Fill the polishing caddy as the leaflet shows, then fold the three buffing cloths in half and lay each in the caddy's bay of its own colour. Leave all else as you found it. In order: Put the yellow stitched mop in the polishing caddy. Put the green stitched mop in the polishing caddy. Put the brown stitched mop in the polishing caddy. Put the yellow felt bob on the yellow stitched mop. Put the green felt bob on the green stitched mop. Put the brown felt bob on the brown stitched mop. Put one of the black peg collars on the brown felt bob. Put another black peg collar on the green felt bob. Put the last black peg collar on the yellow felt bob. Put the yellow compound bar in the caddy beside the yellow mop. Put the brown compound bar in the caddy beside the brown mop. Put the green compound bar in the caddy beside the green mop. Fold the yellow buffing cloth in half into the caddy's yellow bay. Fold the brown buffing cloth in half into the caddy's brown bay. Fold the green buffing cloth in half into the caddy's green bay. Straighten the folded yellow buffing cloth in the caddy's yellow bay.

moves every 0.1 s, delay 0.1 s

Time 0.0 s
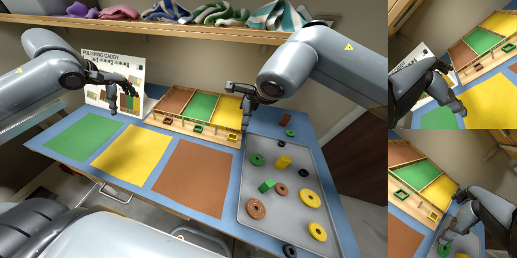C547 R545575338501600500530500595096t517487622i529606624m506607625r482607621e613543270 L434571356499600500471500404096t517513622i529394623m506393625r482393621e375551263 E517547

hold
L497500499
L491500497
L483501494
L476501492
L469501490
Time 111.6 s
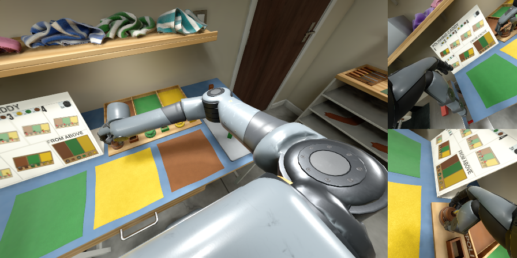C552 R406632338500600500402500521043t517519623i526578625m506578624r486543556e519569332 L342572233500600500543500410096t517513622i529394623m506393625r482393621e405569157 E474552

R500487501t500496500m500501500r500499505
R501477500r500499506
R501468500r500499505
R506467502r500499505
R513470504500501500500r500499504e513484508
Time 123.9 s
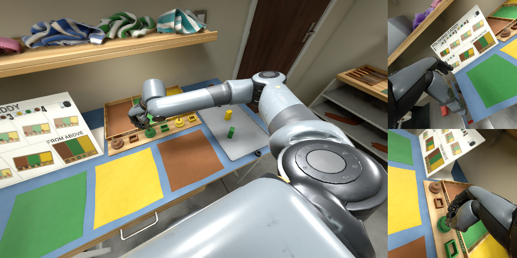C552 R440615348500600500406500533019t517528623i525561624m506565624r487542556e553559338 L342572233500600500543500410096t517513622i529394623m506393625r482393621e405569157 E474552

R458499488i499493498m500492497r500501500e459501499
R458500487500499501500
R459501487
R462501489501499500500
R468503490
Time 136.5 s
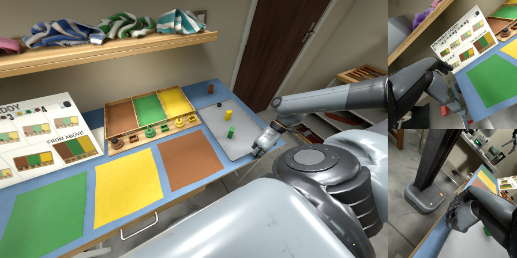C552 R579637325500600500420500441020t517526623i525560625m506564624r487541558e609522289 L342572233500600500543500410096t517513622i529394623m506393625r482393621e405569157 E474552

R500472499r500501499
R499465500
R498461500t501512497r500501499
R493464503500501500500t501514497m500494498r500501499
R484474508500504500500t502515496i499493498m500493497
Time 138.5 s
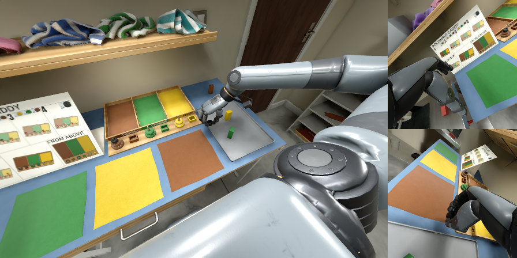C552 R515614353501600500401501485019t516527623i525561625m506564624r486543556e602534309 L342572233500600500543500410096t517513622i529394623m506393625r482393621e405569157 E474552

R457501502500506500500
R457501500500505500500
R457501499501505501500e479511523
R456501499501505501500e478510522
R456501500501505500500
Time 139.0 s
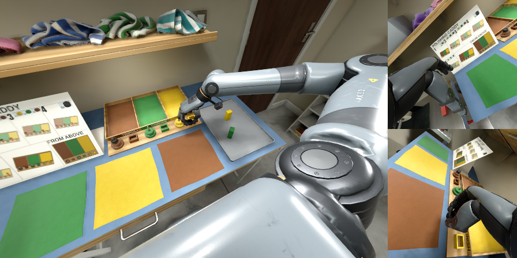C552 R493614354500600500400500494019t516527623i525561625m506564624r486543556e595540319 L342572233500600500543500410096t517513622i529394623m506393625r482393621e405569157 E474552

R457501500500506500500
R457501500500506500500
R457501500501505500500
R457501500501505501500
R456501500500506501500
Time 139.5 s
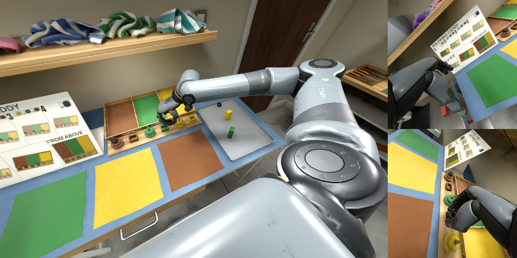C552 R467614354500600500400500505019t516527623i525561625m506564624r486543556e576549333 L342572233500600500543500410096t517513622i529394623m506393625r482393621e405569157 E474552

R457501500500506500500
R459502501501505500500
R463504501501504500500
R472506502
R481507503500501501500
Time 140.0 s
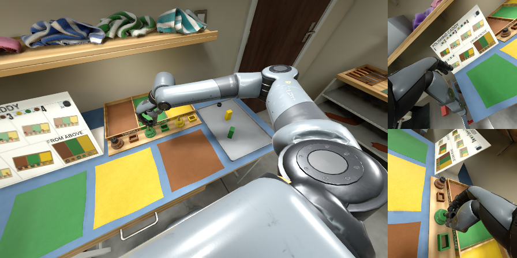C552 R446616355501600500401501513019t516527623i525561625m506564624r486543556e557555338 L342572233500600500543500410096t517513622i529394623m506393625r482393621e405569157 E474552

R490507502
hold
hold
hold
hold
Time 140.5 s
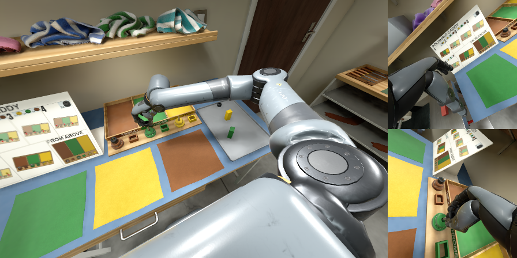C552 R443618355500600500401500513019t516527623i525561625m506564624r486543556e555557338 L342572233500600500543500410096t517513622i529394623m506393625r482393621e405569157 E474552

R500501500
R499504500
R499505500e499499500
R500505500
R500505500
R500506500
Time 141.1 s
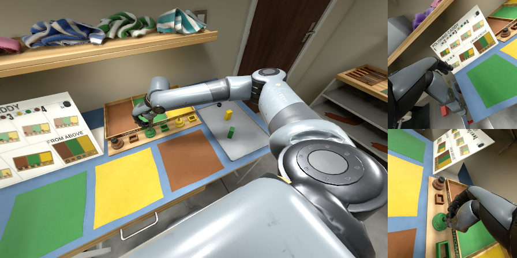C552 R443620355500600500401500513019t516527623i525561625m506564624r486543556e554557338 L342572233500600500543500410096t517513622i529394623m506393625r482393621e405569157 E474552

R500505500
R501505500
R501505500
R500505500
R500505500
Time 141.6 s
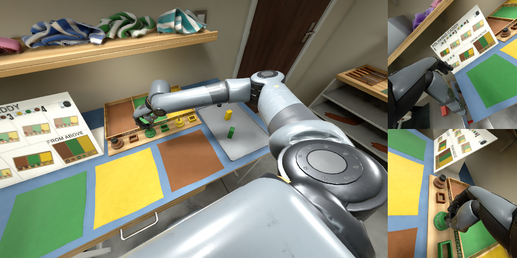C552 R443623355500600500401500513019t516527623i525561625m506564624r486543556e554559338 L342572233500600500543500410096t517513622i529394623m506393625r482393621e405569157 E474552

R500505500
R500505500
R500505500
R500505500
R500505500
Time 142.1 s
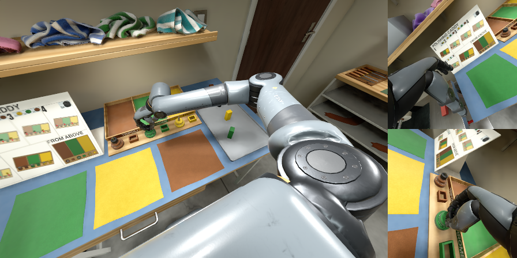C552 R443626355500600500401500513019t516527623i525561625m506564624r486543556e554560338 L342572233500600500543500410096t517513622i529394623m506393625r482393621e405569157 E474552

R500505500
R500505500
hold
R501501500
R501501500
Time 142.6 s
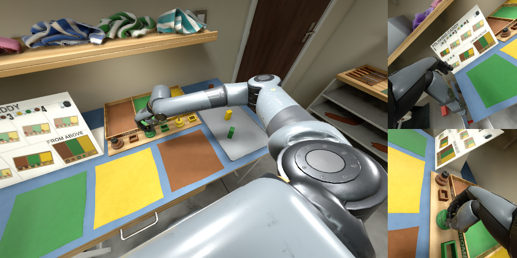C552 R443628355500600500401500513019t516527623i525561625m506564624r486543556e553561338 L342572233500600500543500410096t517513622i529394623m506393625r482393621e405569157 E474552

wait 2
Rt502508498i500496499m500496499
R500500500t500501500i500499500m500499500
Rt500499500i500501500m500501500
Rt500498500i500502500m500502500
Rt500498500i500502500m500502500
Rt500498500i500503500m500503500
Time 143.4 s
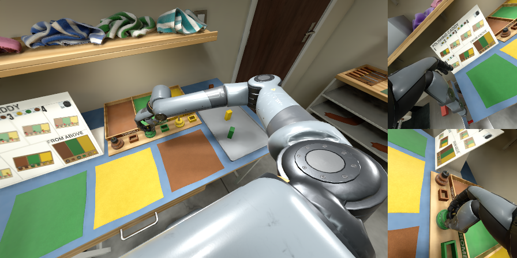C552 R443628355500600500401500513024t517524623i525563625m506567625r486543556e553561338 L342572233500600500543500410096t517513622i529394623m506393625r482393621e405569157 E474552

Rt500495500i501510500m500506500r500499504
R500495500t500497500m500505500r500499505
R500488500r500499505
R500478500i500502500r500499505
R501471500r500499505
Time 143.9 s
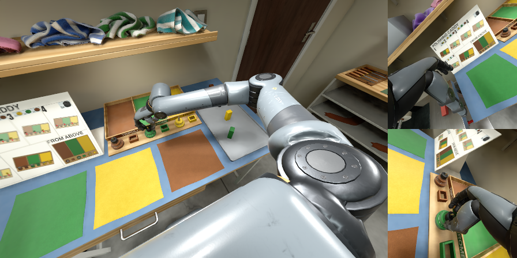C552 R443623355500600500401500513035t516521623i526572625m506572625r487541562e554559338 L342572233500600500543500410096t517513622i529394623m506393625r482393621e405569157 E474552

R507475501500505500500r500499504
R514486504500512500500
R520494506500516500500r500500501e519495497
R522498506500517500500i500501500m500501500r500500501
R522500506500517500500
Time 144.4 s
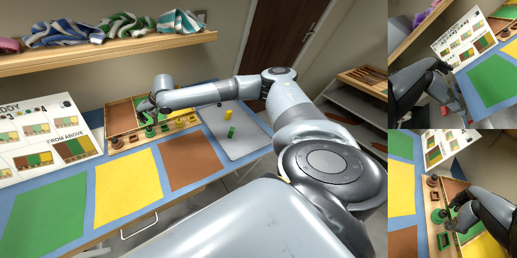C552 R451615357500600500406500534035t516521623i526572625m506573625r487540566e562555337 L342572233500600500543500410096t517513622i529394623m506393625r482393621e405569157 E474552

R521500506500517500500t500499500
R521499506500518500500
R522499506500518499500
R522500506500517499500m500501500
R522500506500517500500
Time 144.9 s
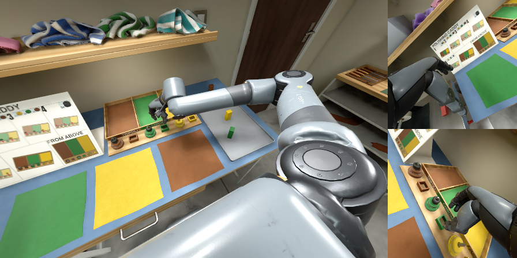C552 R462615360500600500422500563037t516520623i526573625m506573625r487540567e571557334 L342572233500600500543500410096t517513622i529394623m506393625r482393621e405569157 E474552

R522500506500517500500i500501500
R521499506500517500500
R521499506500517500500t501499500
R522500506500518499500e509497496
R522500505500518499500t500499500i500501500m500501500e509496496
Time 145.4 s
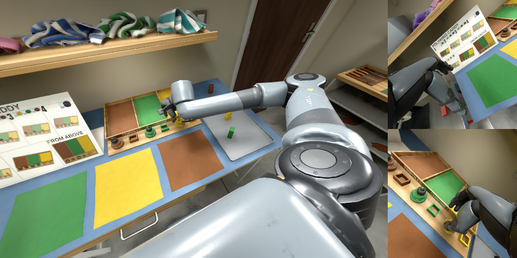C552 R474615363500600500447500585038t517519623i526574625m506574625r487540567e578557331 L342572233500600500543500410096t517513622i529394623m506393625r482393621e405569157 E474552

R522499506500517500500e508496496
R521500506500517500500t500499500
R522500507500517499500
R522501508500517499500
R522502511500518500500
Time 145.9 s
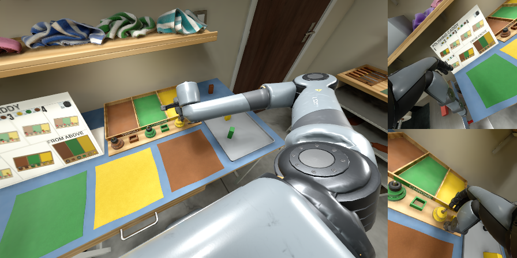C552 R486615367500600500477500597040t517519623i526575625m506575625r487540567e582556329 L342572233500600500543500410096t517513622i529394623m506393625r482393621e405569157 E474552

R522504514500518500500
R523505515500517500500
R523505516500517500500
R522505516500517500500
R522505516500517500500e500499500
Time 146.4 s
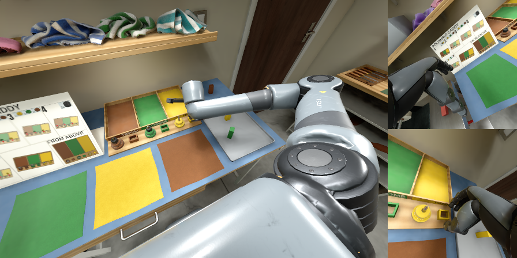C552 R499617375500600500510500599040t517519623i526575625m506575625r487540567e584556327 L342572233500600500543500410096t517513622i529394623m506393625r482393621e405569157 E474552

R523505516500518499500e501497500
R522504516500517499500
R522505516500517500500
R523505516500518500500
R523505515500518500500
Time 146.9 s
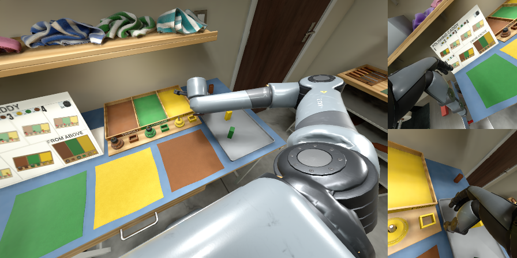C552 R510620383500600500539500592040t517519623i526575625m506575625r487540567e585556327 L342572233500600500543500410096t517513622i529394623m506393625r482393621e405569157 E474552

R522505516500517500500
R522505516500517500500
R523505517500517500500
R523506517500517499500
R524506521500516499500e493501504
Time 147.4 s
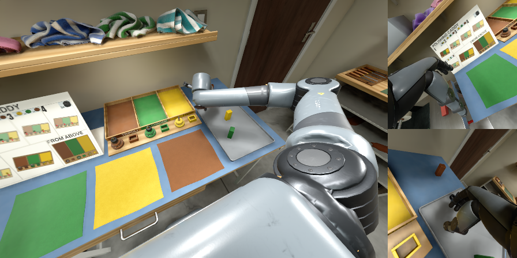C552 R524623393500600500570500572040t517519623i526575625m506575625r487540567e583558328 L342572233500600500543500410096t517513622i529394623m506393625r482393621e405569157 E474552

R526507526500514500500
R526508531500512500500
R527509533500512500500
R525509531501511500500
R521511525501508500500
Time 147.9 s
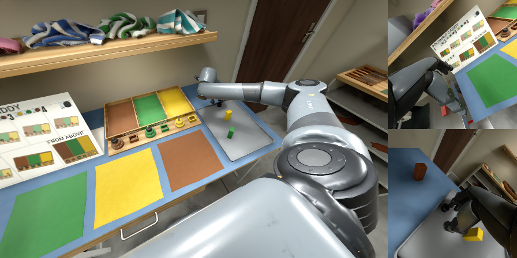C552 R538628409500600500585500553040t517519623i526575625m506575625r487540567e578561330 L342572233500600500543500410096t517513622i529394623m506393625r482393621e405569157 E474552

R513513515501505500500
R505514506
R501510501
hold
R500500500500500500500
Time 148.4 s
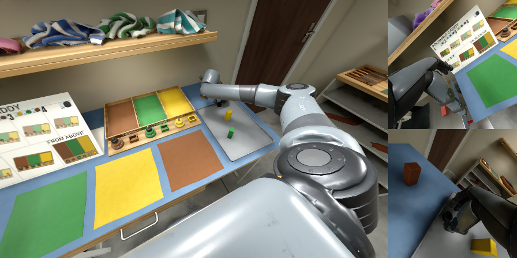C552 R542633413500600500587500549040t517519623i526575625m506575625r487540567e576564331 L342572233500600500543500410096t517513622i529394623m506393625r482393621e405569157 E474552

R500500500
hold
R500501500
R500502500
R501505500
R501507500
R501507500
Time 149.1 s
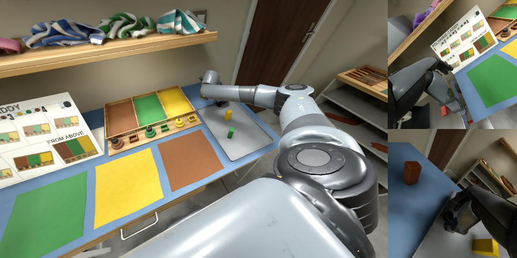C552 R542635413500600500587500549040t517519623i526575625m506575625r487540567e575565331 L342572233500600500543500410096t517513622i529394623m506393625r482393621e405569157 E474552

R500507500
R500506500
R500505500
hold
hold
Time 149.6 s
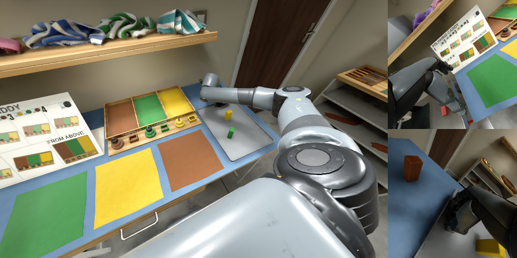C552 R542638413500600500587500549040t517519623i526575625m506575625r487540567e575567331 L342572233500600500543500410096t517513622i529394623m506393625r482393621e405569157 E474552

R500500500
hold
Rt500501500i500498500m500498500
Rt500505500i499494500m500495500
Rm500495500
Rt500505500i499494500m500495500
Rt500504500i499493500m500494500
Rt500504500i499493500m500495500
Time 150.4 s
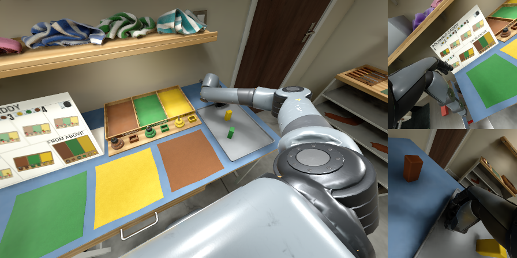C552 R542638413500600500587500549030t517523623i526569625m506570625r487540567e574567331 L342572233500600500543500410096t517513622i529394623m506393625r482393621e405569157 E474552

Rt500504500i499493500m500494500
Rt500499500i500498499m500494500
Rm500494500
Rt500506499i500495499m500499499
Rt501514497i499492498m500498498r500500497
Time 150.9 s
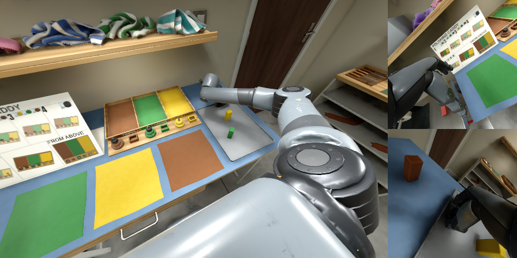C552 R542638413500600500587500549023t517523624i525563625m506562625r487540567e574567331 L342572233500600500543500410096t517513622i529394623m506393625r482393621e405569157 E474552

Rt501513497i499494499m500499498
Rt501512497i499493498m500496498r500500497
Rt501512497r500500497
Rm500495498r500500497
Ri499492497r500500497
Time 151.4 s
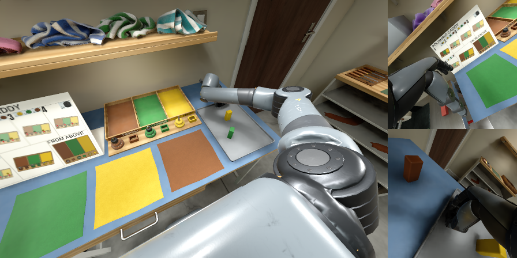C552 R542638413500600500587500549020t516526623i525562625m506563624r487540563e574567331 L342572233500600500543500410096t517513622i529394623m506393625r482393621e405569157 E474552

Rt502512497r500500497
Rt502513497i499491497
R500495500r500501497
R500489499t502514497m500495498e503492501
R498481498500499500500e505488501
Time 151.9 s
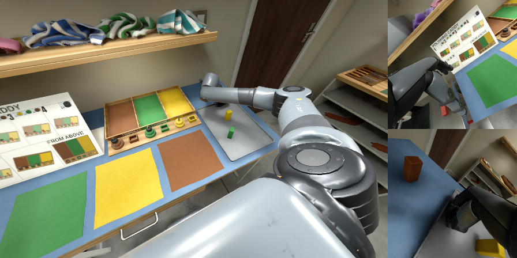C552 R542636413500600500587500549020t517526623i525562625m506563624r487541558e575565331 L342572233500600500543500410096t517513622i529394623m506393625r482393621e405569157 E474552

R496475495r500501499
R488476488500495500500
R480482479500489500500t502515496i499490497m500494498r500501499
R474487473500486500500t502516496
R472487471500486500500
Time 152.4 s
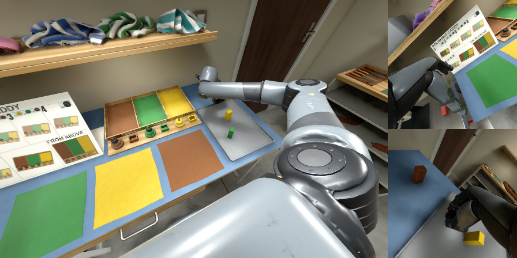C552 R534625405500600501579500561020t517526623i525562625m506563624r486542556e581559329 L342572233500600500543500410096t517513622i529394623m506393625r482393621e405569157 E474552

R472489472499487500500
R473491475499486500500e505493498
R474493479500486500500e503493499
R475495483500485500500
R477497486499485500500
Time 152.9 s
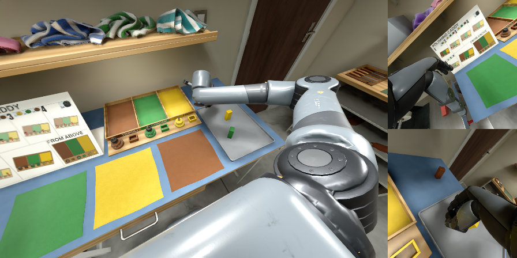C552 R519620392500600501560499580020t517526623i525562625m506563624r486542556e583557328 L342572233500600500543500410096t517513622i529394623m506393625r482393621e405569157 E474552

R478497488499485500500
R477497489500485500500
R477497489500486500500
R477497488500486500500
R478497488500485501500
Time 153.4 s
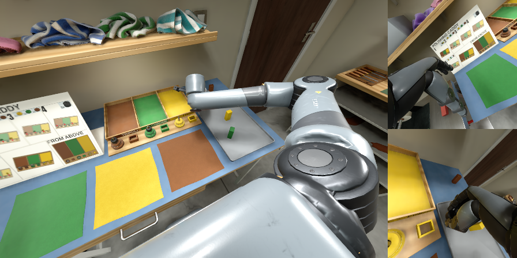C552 R508619386501600500539500592020t517526623i525562625m506563624r486542556e582557329 L342572233500600500543500410096t517513622i529394623m506393625r482393621e405569157 E474552

R478497489500485501500
R478497489500485500500e495498503
R477497489500485500500e495498503
R477497489500486500500e495499503
R478498488500486501500
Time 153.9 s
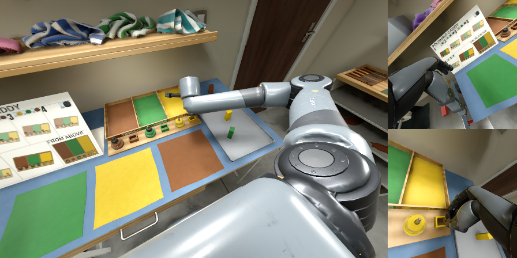C552 R494617380501600500509500600020t517526623i525562625m506563624r486542556e579557330 L342572233500600500543500410096t517513622i529394623m506393625r482393621e405569157 E474552

R477497488500485501500
R478498489500487500500
R479500489500490500500
R482503491500494500500
R486505493
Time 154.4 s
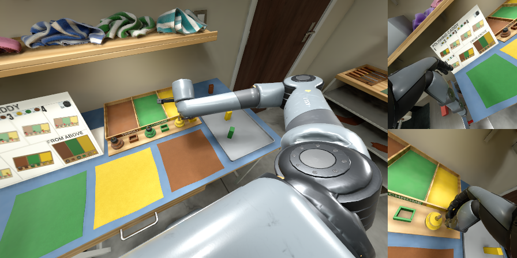C552 R483617374500600500488500599020t517526623i525562625m506563624r486542556e576558332 L342572233500600500543500410096t517513622i529394623m506393625r482393621e405569157 E474552

R491504495
hold
hold
hold
hold
hold
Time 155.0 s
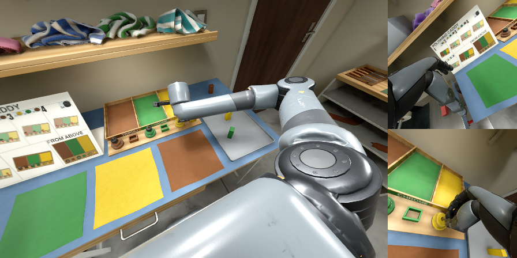C552 R480618373500600500487500599020t517526623i525562625m506563624r486542556e573560333 L342572233500600500543500410096t517513622i529394623m506393625r482393621e405569157 E474552

R500502501
R500504502
R500505501
R500505500
R500505500
R500505500
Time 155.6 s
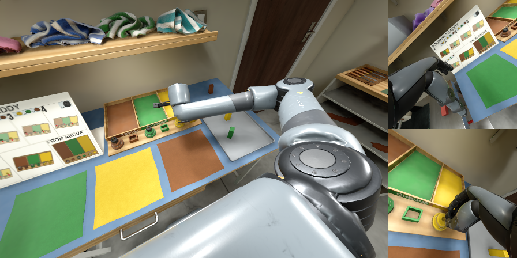C552 R480620373500600500487500599020t517526623i525562625m506563624r486542556e573561333 L342572233500600500543500410096t517513622i529394623m506393625r482393621e405569157 E474552

R500505500
R500505500
R500505500
R500505500t503516496i499489496m500495498
R500505500
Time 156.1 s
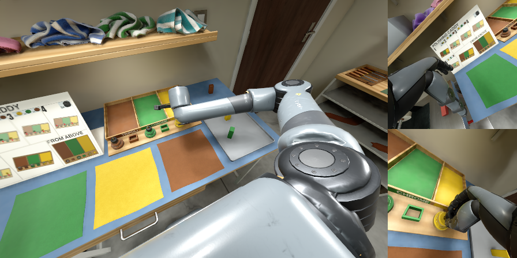C552 R480623373500600500487500599020t517526623i525562625m506563624r486542556e573563333 L342572233500600500543500410096t517513622i529394623m506393625r482393621e405569157 E474552

R500505500e501498500
R500505500
R500505500
R500505500
R500505500
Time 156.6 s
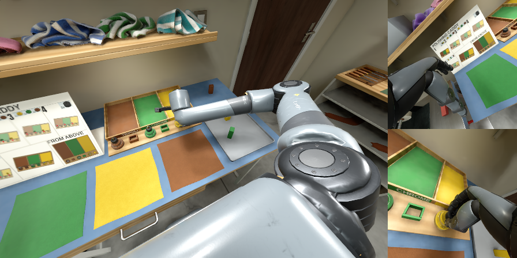C552 R480626373500600500487500599019t517526623i525562625m506563624r486542556e572563333 L342572233500600500543500410096t517513622i529394623m506393625r482393621e405569157 E474552

R500505500
R501505500
hold
hold
R500500500t501514497i499490497m500496499
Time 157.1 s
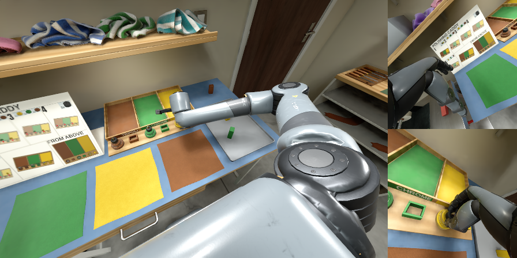C552 R480628373500600501487500599019t517526623i525562625m506563624r486542556e572564332 L342572233500600500543500410096t517513622i529394623m506393625r482393621e405569157 E474552

R500499500t501506499i500495499m500498500
Rt500499500i500501500m500501500
hold
Rt500499500i500502500m500502500
Rt500498500i500502500m500502500
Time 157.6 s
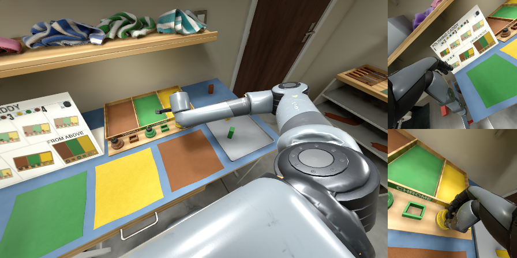C552 R480628373500600500487500599023t517524624i525563625m506564625r486542556e572564332 L342572233500600500543500410096t517513622i529394623m506393625r482393621e405569157 E474552

Rt500496500i500504500m500504500
R500494500t500495500i501508500m500507500r500499504
R500487500t500497500r500498506
R500478500t500500499r500498508
R501471500t500501500
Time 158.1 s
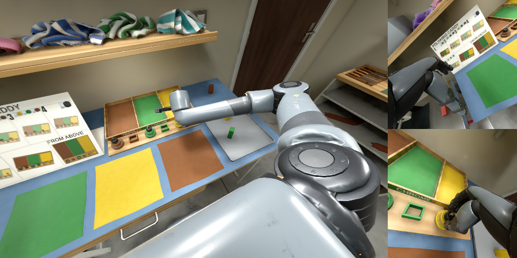C552 R480624373500600500487500599035t517520624i526572625m506571625r487541561e573562333 L342572233500600500543500410096t517513622i529394623m506393625r482393621e405569157 E474552

R511475501500498500500m500501500r500500504
R524484503500497500500i500501500m500501500
R535492505499496500500e531480486
R540497506499495500500t500499500i500501500m500501500r500500501
R541499507500495500500
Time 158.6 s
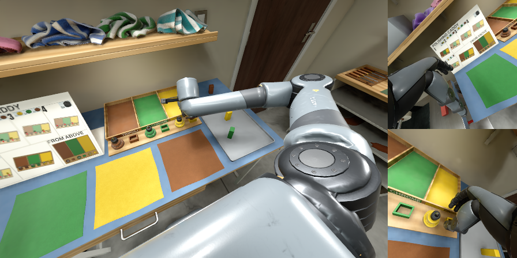C552 R491615375500600500482500598036t517521624i526573625m506573625r487540566e586553327 L342572233500600500543500410096t517513622i529394623m506393625r482393621e405569157 E474552

R542500507500495500500t500498500i500501500m500501500
R542500506500494500500m500501500
R542500506500494500500i500501500m500501500
R541500506500495500500i500501500m500501500
R541500507500495500500t500499500i500501500m500501500
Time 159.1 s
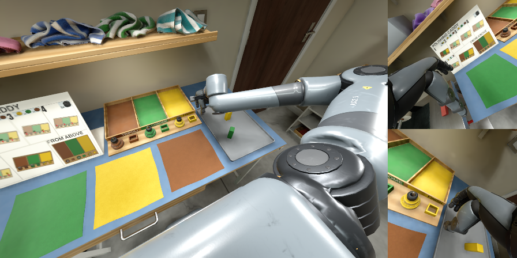C552 R514614378500600500472500596039t517519624i526574625m506574625r487540567e601541313 L342572233500600500543500410096t517513622i529394623m506393625r482393621e405569157 E474552

R541500507500495500500i500501500m500501500
R542500507500495500500t500499500i500501500m500501500
R542500507500495500500t500499500i500501500m500501500
R542501507500495500500t500499500i500501500m500501500
R538504506500496500500t500498500i500501500m500501500
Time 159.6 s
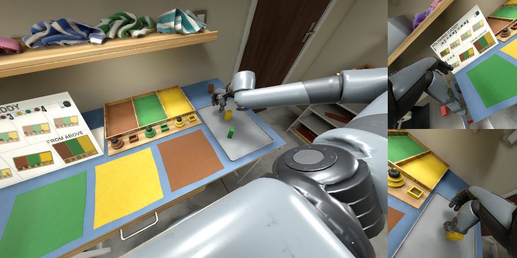C552 R535614381500600501464500593041t517518624i526576625m506576625r487540567e606531302 L342572233500600500543500410096t517513622i529394623m506393625r482393621e405569157 E474552

R532509505500496500500
R521518504t500499500
R511525502
R503523501
R500518500
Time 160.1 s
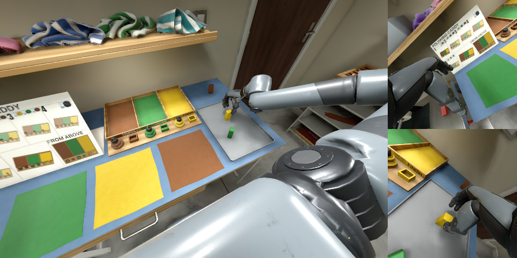C552 R549623383500600500458500591043t517517624i526576625m506577625r487540567e607530300 L342572233500600500543500410096t517513622i529394623m506393625r482393621e405569157 E474552

R499513500500500500500
R500510500
R500507500
R500505500
R500503500
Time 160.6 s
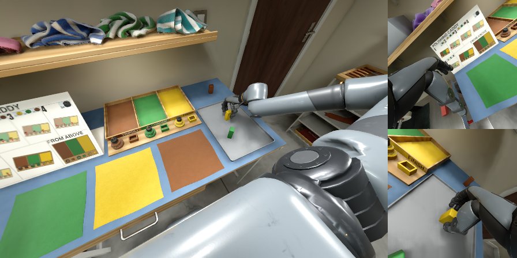C552 R549629383500600500458500591043t517517624i526576625m506577625r487540567e607533302 L342572233500600500543500410096t517513622i529394623m506393625r482393621e405569157 E474552

hold
hold
Rt500503500i500497500m500497500
Rt500506500i499494500m500494500
Ri499494500
Rt500505500i499494500m500494500
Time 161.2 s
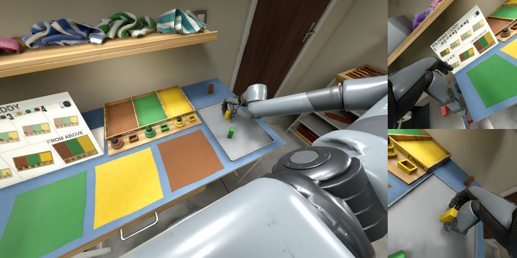C552 R549629383500600500458500591036t517520624i526572625m506573625r487540567e607534302 L342572233500600500543500410096t517513622i529394623m506393625r482393621e405569157 E474552

Rt500504500i499493500m500494500
Rt500504500i499493500m500494500
Rt500504500i499493500m500494500
Rt500505500i499493500m500494500
Rt500505500i499493500m500494500
